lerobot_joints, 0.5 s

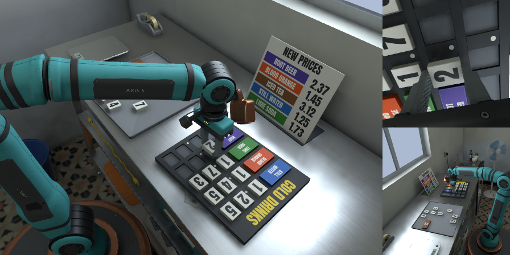R joints 28 -12 113 0 79 -29, 477 -221 49, 0 0 -100, -3 100 0, 43. Camera 32 -649 730, 46 54 -70, 76 -65 0
{"j1.pos": 27.9, "j2.pos": -11.8, "j3.pos": 112.6, "j4.pos": -0.1, "j5.pos": 79.2, "j6.pos": -29.4, "grip.pos": 39}

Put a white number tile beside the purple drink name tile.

{"j1.pos": 27.9, "j2.pos": -11.4, "j3.pos": 115.1, "j4.pos": -0.1, "j5.pos": 76.3, "j6.pos": -29.0, "grip.pos": 30}
